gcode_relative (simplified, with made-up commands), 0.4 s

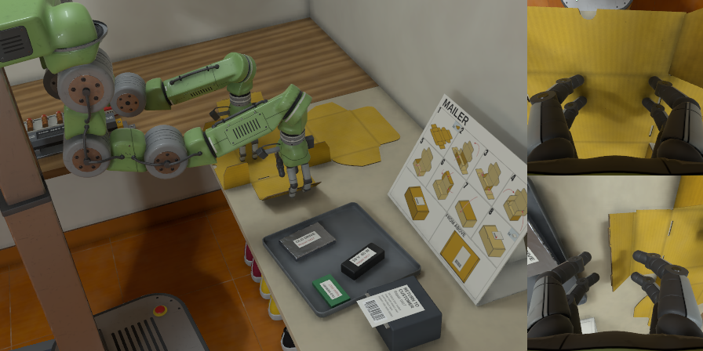R 507 -242 84, 3 19 -98, 13 97 19, 58, tips 18 -41 147, 18 33 147, -18 33 147, -18 -33 147. L 492 60 21, -7 1 -100, 13 99 1, 92, tips 19 56 147, 18 -52 147, -18 -53 147, -18 52 147. Base. Camera -62 -1528 1134, 29 75 -59, 90 -42 -10

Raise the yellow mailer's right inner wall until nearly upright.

T1 G91 G1 X-0.2 Y1.3 Z-11.0 A1.5 B0.0 C0.0 S47.7
T1 M100 (thumb) 0.0 2.9 0.0
T1 M100 (index) 0.0 -2.1 0.1
T1 M100 (middle) 0.0 -2.1 0.1
T1 M100 (ring) 0.0 3.0 0.1
T2 G91 G1 X-0.2 Y0.6 Z-11.1 A0.0 B0.0 C0.0 S96.4
